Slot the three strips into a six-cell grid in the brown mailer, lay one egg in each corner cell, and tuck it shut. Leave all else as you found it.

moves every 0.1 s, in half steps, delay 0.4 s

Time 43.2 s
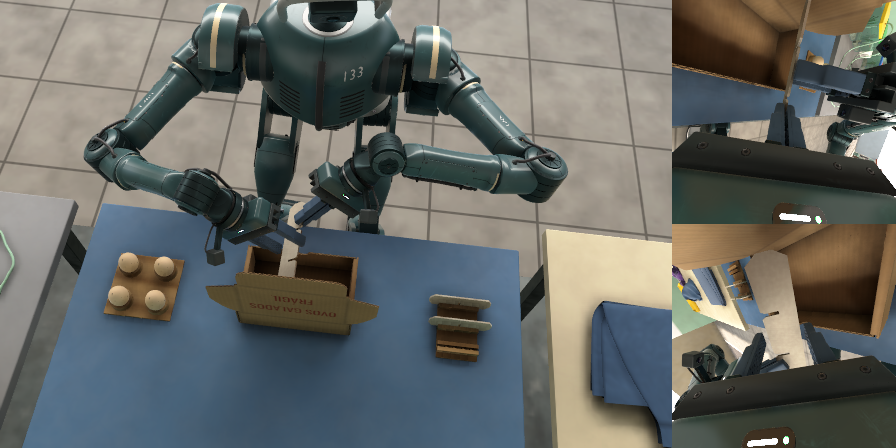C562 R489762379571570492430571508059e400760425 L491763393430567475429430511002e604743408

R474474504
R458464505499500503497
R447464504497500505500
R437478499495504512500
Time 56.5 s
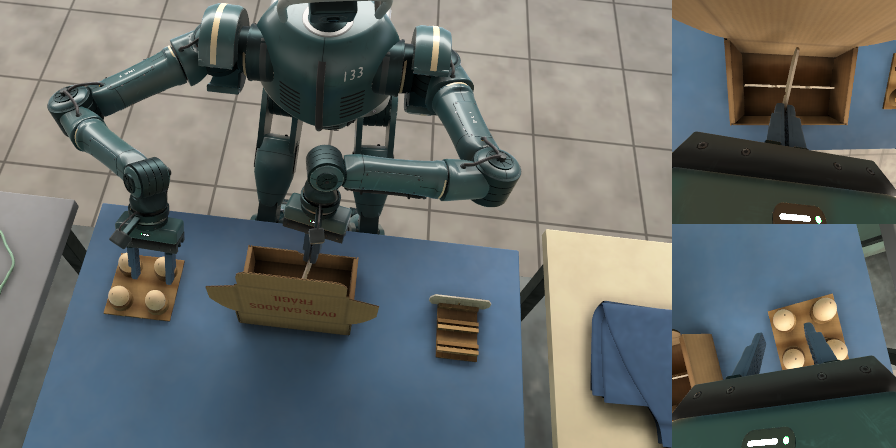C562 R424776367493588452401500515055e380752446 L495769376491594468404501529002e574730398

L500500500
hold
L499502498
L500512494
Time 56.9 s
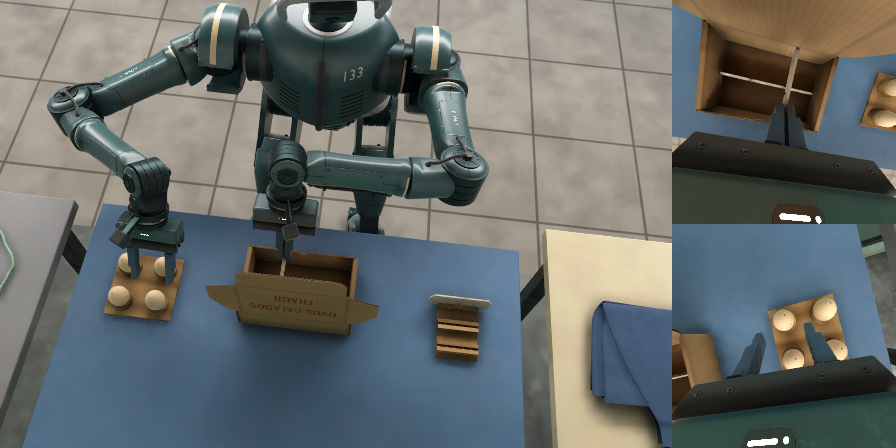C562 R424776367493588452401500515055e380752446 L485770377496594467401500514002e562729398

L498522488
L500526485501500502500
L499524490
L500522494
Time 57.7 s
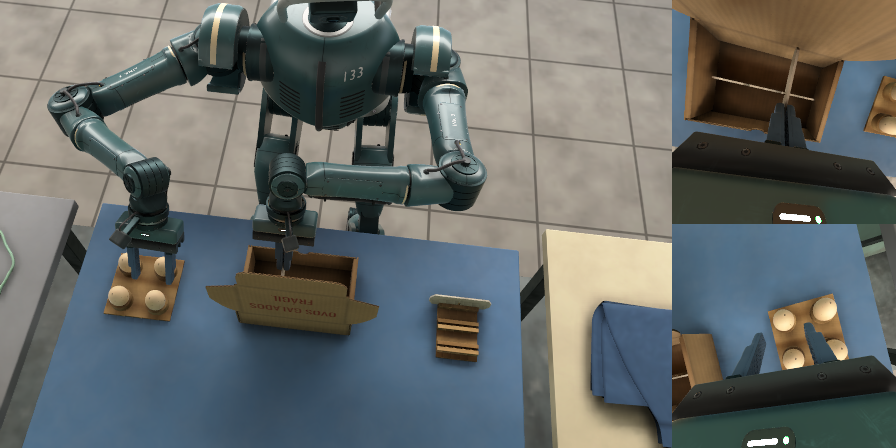C562 R424776367493588452401500515055e380752446 L484775375495594467401500514002e562732397

L500500500
hold
L500506500
L501512502
L501516502
L500516500
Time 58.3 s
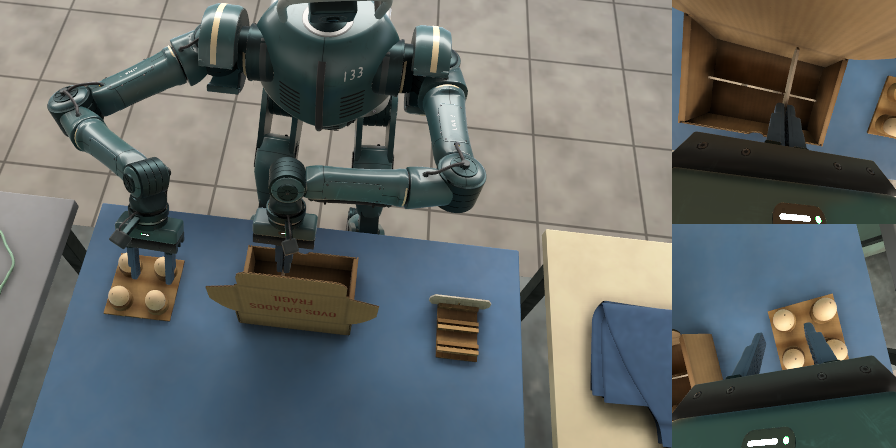C562 R424776367493588452401500515055e380752446 L484777375495594467401500514002e563733397

L502516499
L502516499
L500516500
L500518500
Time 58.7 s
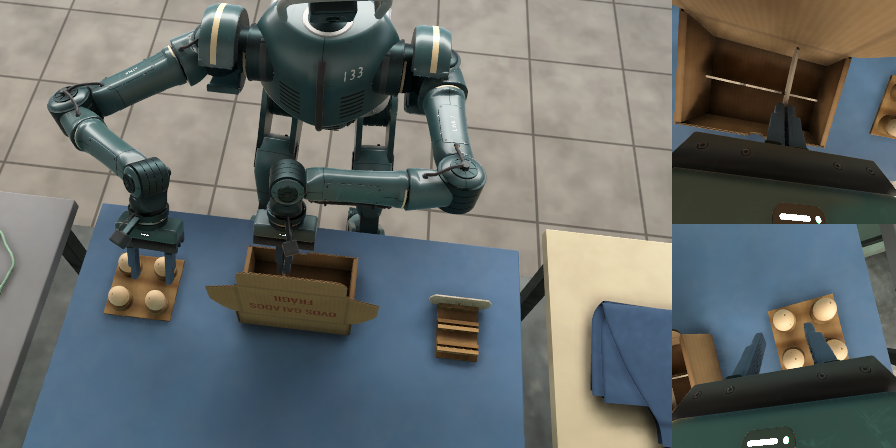C562 R424776367493588452401500515055e380752446 L484779375495594467401499514002e563734397

L500520500
L499520498
L499522498
L500522500
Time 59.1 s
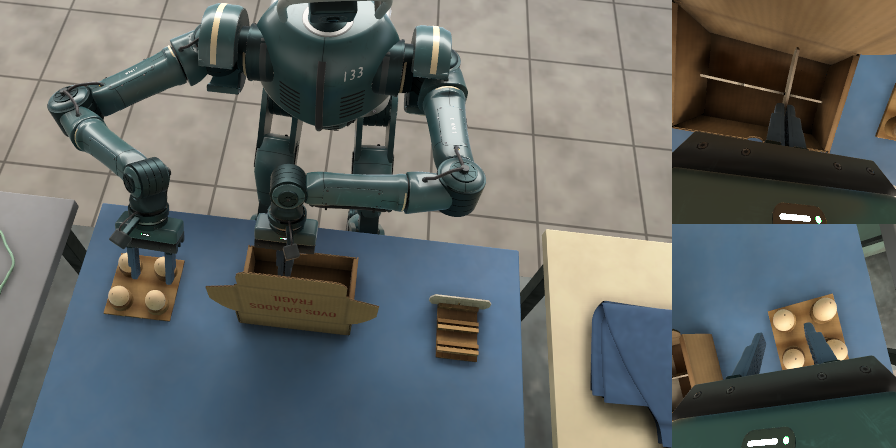C562 R424776367493588452401500515055e380752446 L484783375495594467401499514002e563736396

hold
L500506500
hold
hold
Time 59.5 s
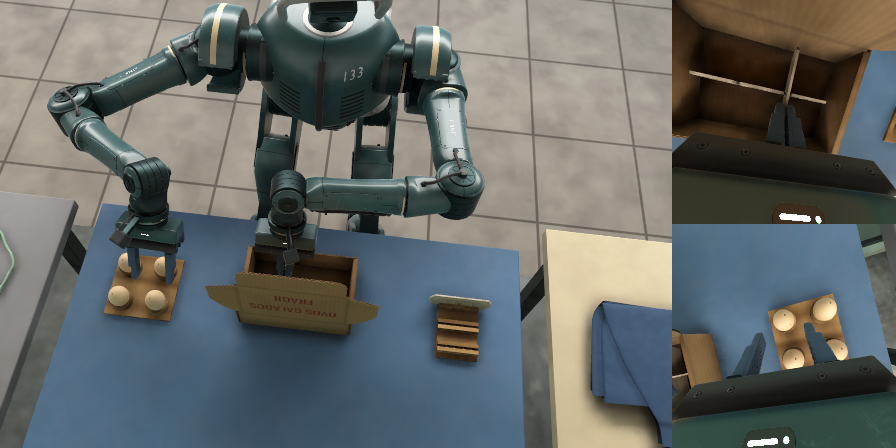C562 R424776367493588452401500515055e380752446 L484787375495594467401499514002e563738396

L501504502
L501502502499500498514
hold
hold
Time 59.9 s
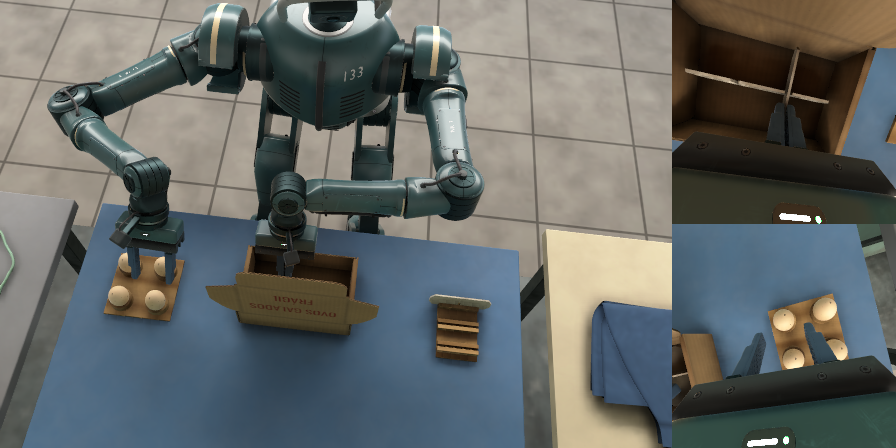C562 R424776367493588452401500515055e380752446 L484788375495594467401499514002e563739396

L500498500
hold
hold
hold
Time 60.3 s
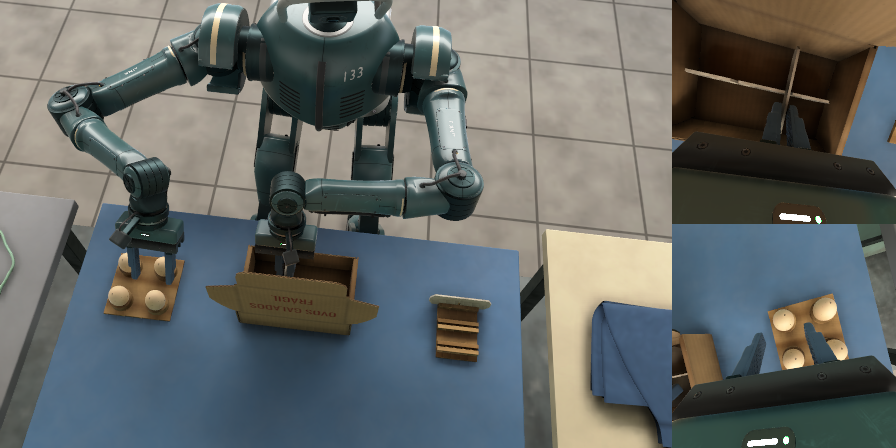C562 R424776367493588452401500515055e380753446 L484789375495594467401500514013e563739396

L500478500
L501456502501500502510e501470504
L504434507500502500500
L514428510500508500500
L533450504500518500500
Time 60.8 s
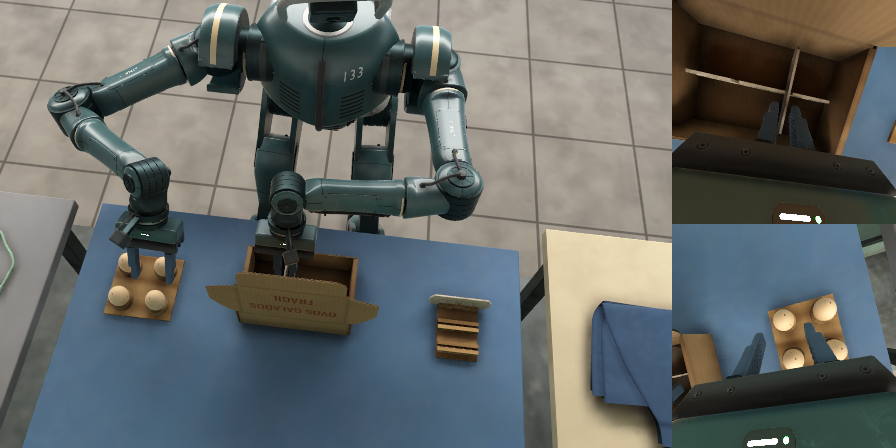C562 R424776367493588452401500515055e380752446 L484788375495594467401500514016e563739396

L555478494502530499500
L563492489502534499500
L565498488500536500500
L563500489500536500500
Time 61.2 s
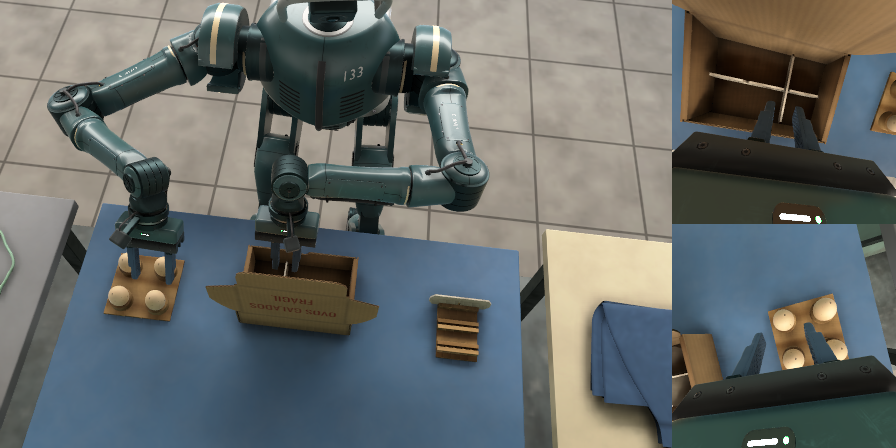C562 R424776367493588452401500515055e380752446 L486776376494594467401500517026e565731397

L565500488500534500500
L563498489499534498500
L563500489499536498500
L563498489500536500500
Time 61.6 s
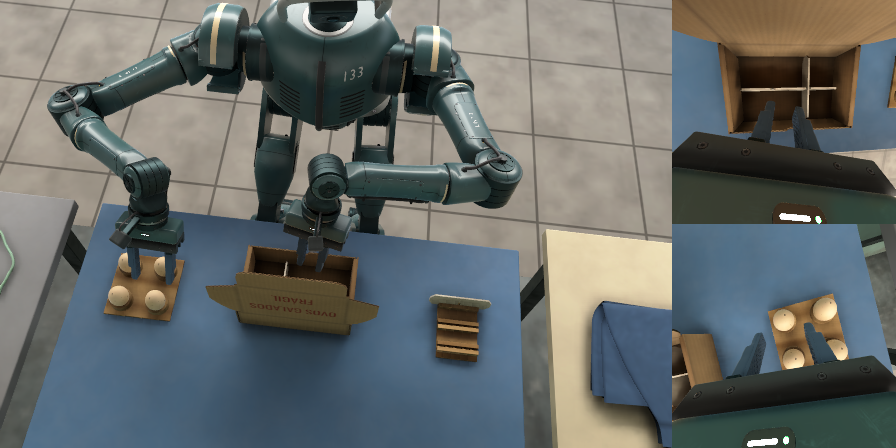C562 R424776367493588452401500515055e380752446 L499772374487594470408500540026e581733399

L565498488500536500500
L565498488499536498500
L563498489499534498500
L564498491500534500500
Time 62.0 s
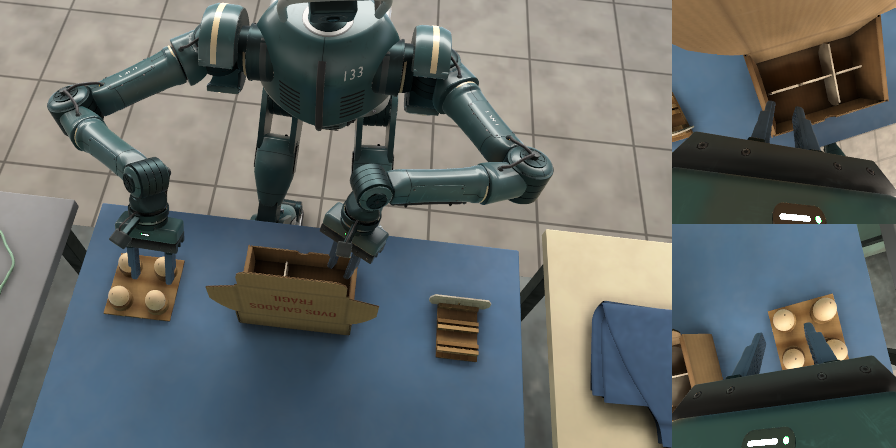C562 R424776367493588452401500515055e380752446 L513772372480595474422500563026e596737404

L566500490500536500500
L568500489499536498500
L570500489499536498500
L576504489499536498500
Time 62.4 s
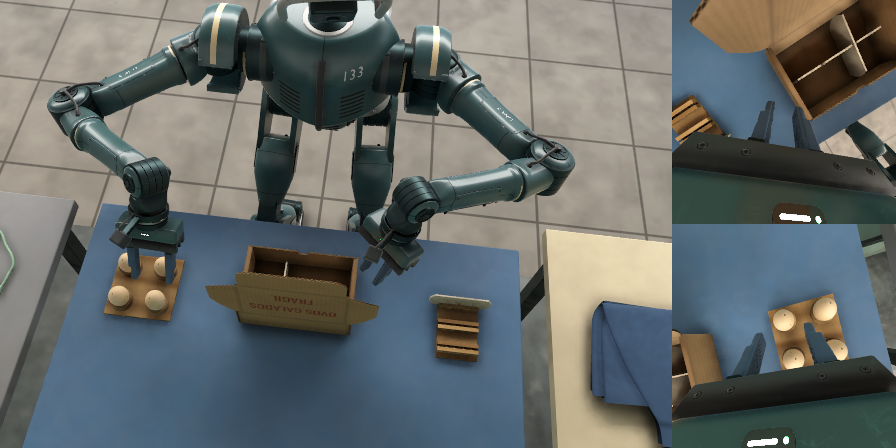C562 R424776367493588452401500515055e380752446 L527772369474595481442501581026e607740411

L584508489499534498500e531502532
L591510489500534500500
L595512489500536500500
L599514488499534498500
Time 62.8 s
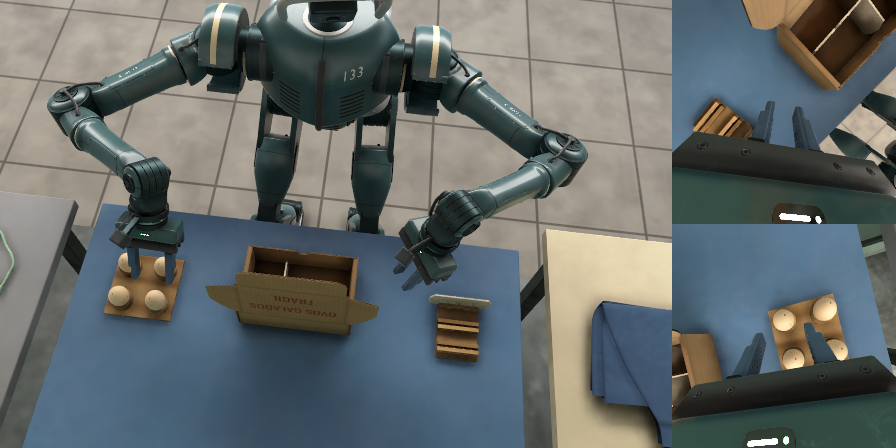C562 R424776367493588452401500515055e380752446 L542772367470595489466500594026e615743418

L597514489499532498500
L579512492499528498500
L557510495499520498500
L529506497499510498500
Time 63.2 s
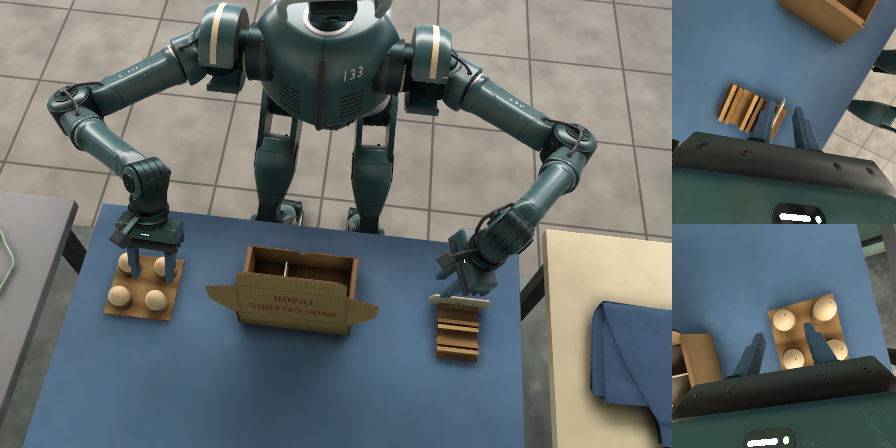C562 R424776367493588452401500515055e380752446 L562774364468595497492500600026e621744424

hold
L500500500
L500500500500500500500
hold
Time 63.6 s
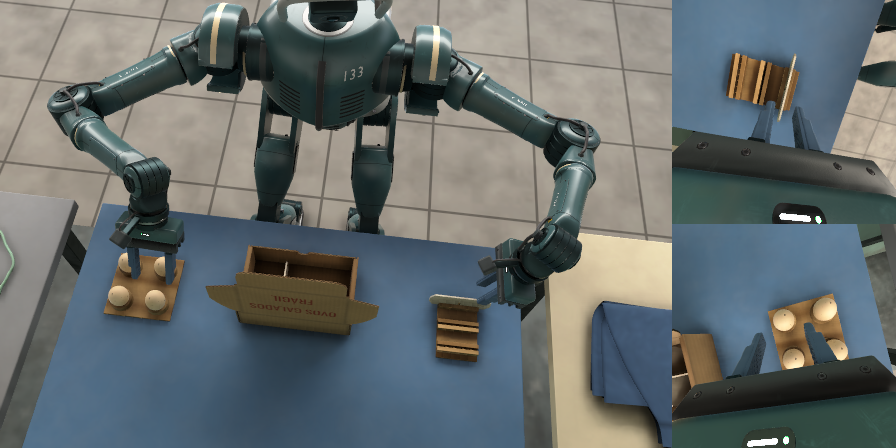C562 R424776367493588452401500515055e380752446 L579776362469595504512500599026e624745427

L498502501
L494516500
L489530499
L487536500
L488536502
L490534501
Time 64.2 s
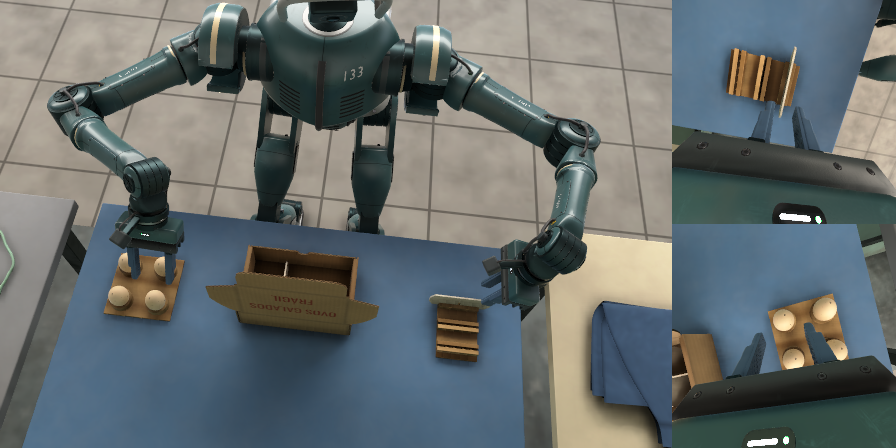C562 R424776367493588452401500515055e380752446 L580777362469595504514500599026e624745428

L492528500
L494516502
hold
L500500500
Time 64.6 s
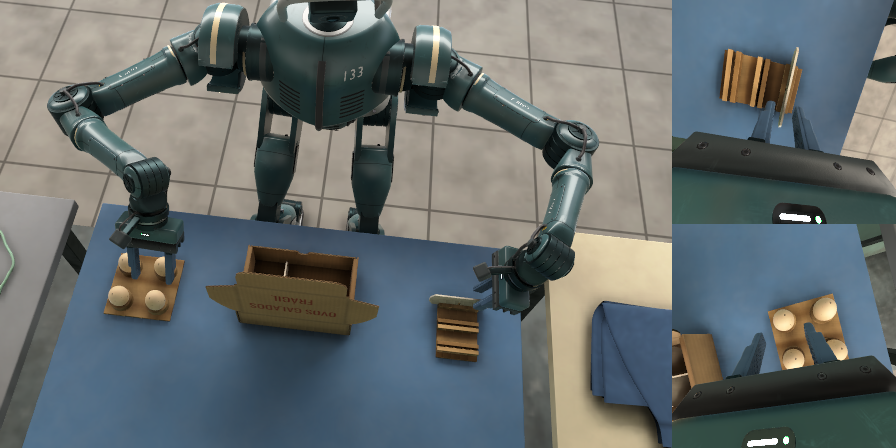C562 R424776367493588452401500515055e380752446 L578784362469595504514500599026e624748428

L500500500500502500496
hold
L500500500500500500496
hold
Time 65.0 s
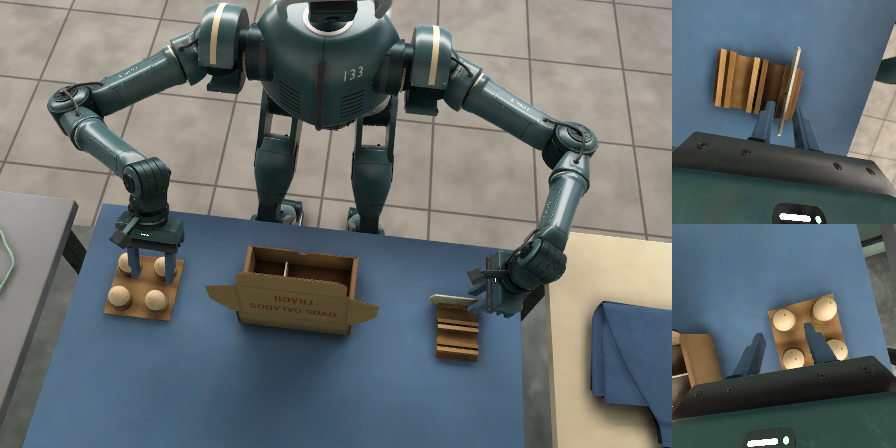C562 R424776367493588452401500515055e380752446 L576788362469595504514500599026e624749428

L500502500500500500496
hold
L500500500500500500496
hold
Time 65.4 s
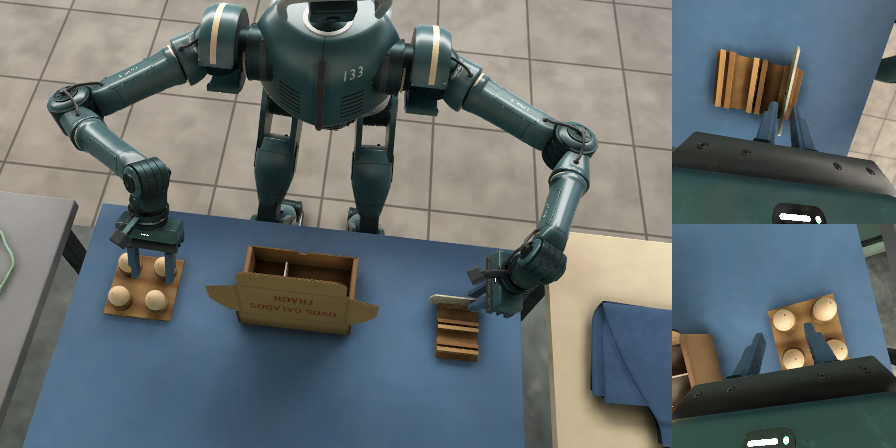C562 R424776367493588452401500515055e380752446 L576788362469595505514500599018e624749428

L500498500500500500497
hold
L500500500500500500497
hold
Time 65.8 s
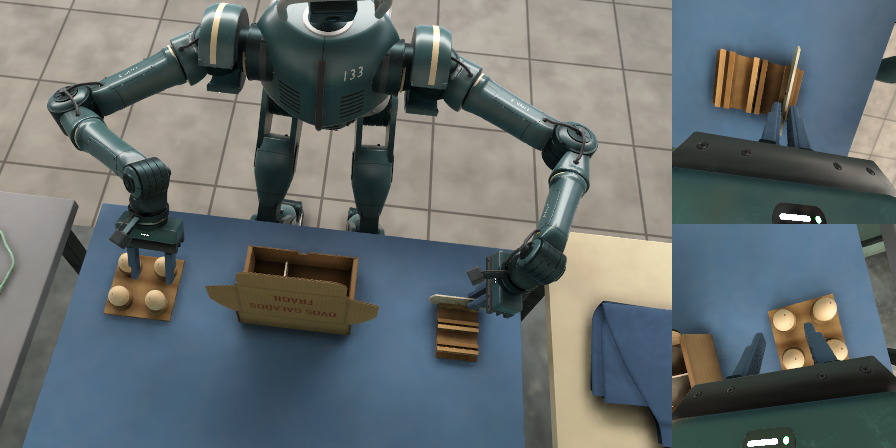C562 R424776367493588452401500515055e380752446 L576788362469595505514500599010e624749428

hold
hold
L499480498
L497456499500500500506
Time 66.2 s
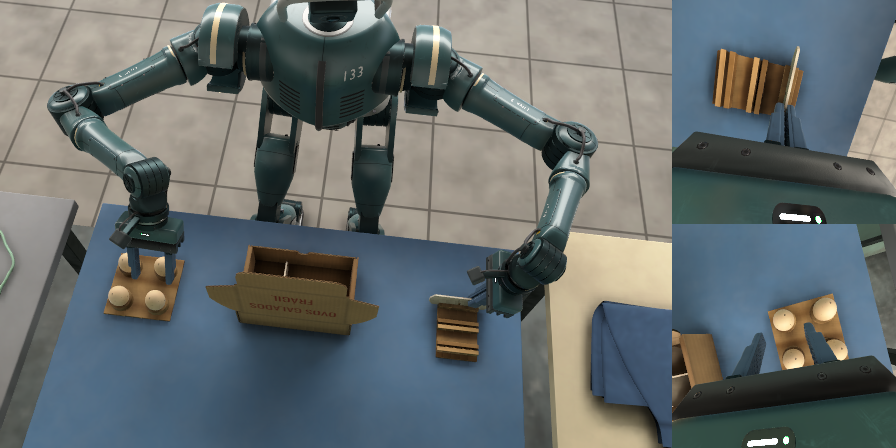C562 R424776367493588452401500515055e380752446 L576788362469595505514500599002e624749428

L496430501500498500500
L490420503500494500500
L472440511500484500500e497472499
L453466519500472500500e504482505
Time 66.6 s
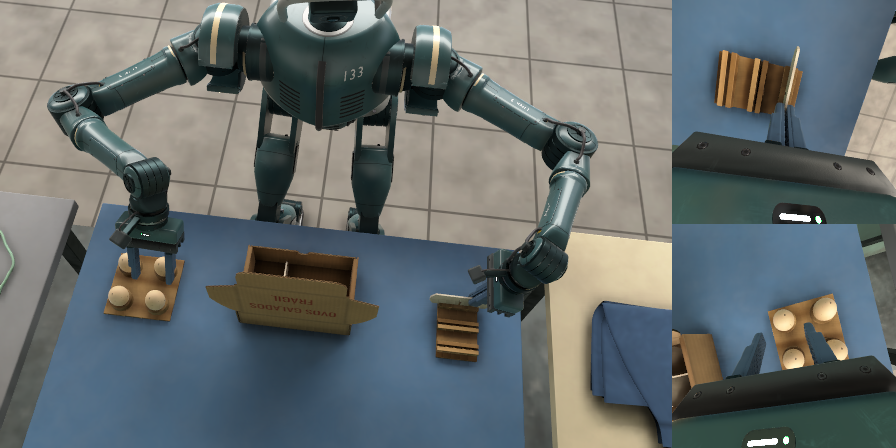C562 R424776367493588452401500515055e380752446 L576785362469595505514499599002e624749428

L446482521500466500500
L443490520501464502500
L441494520501464502500
L443492520501466502500
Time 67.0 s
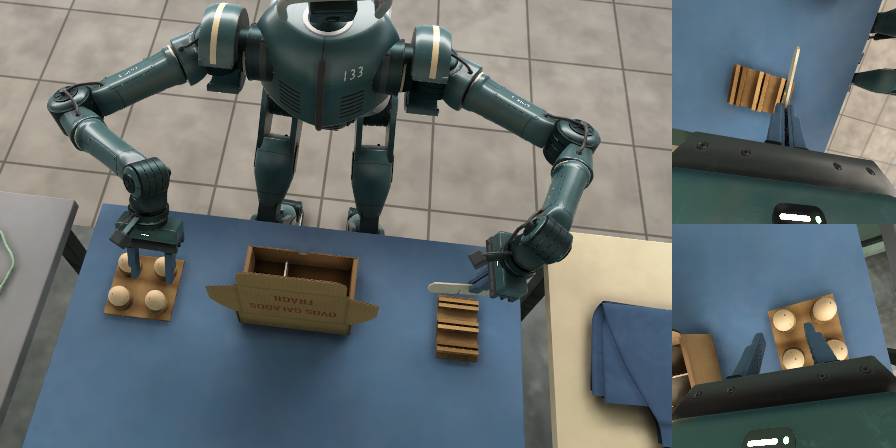C562 R424776367493588452401500515055e380752446 L572771364469595502505500600002e623744426

L443492518502466499500
L442494516502464499500
L441498512501464502500
L442500510501466502500
